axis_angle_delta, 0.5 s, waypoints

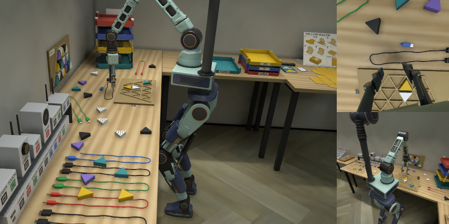R 483 35 79, 0 0 -100, 49 -87 0, 64. Base. Camera -204 1808 788, 16 -89 -43, -97 -21 7

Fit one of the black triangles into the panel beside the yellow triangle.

position: 11.8 10.0 -1.4; rotation: -0.01 0.00 -1.00 25.3
base: 0.0 0.0 0.0
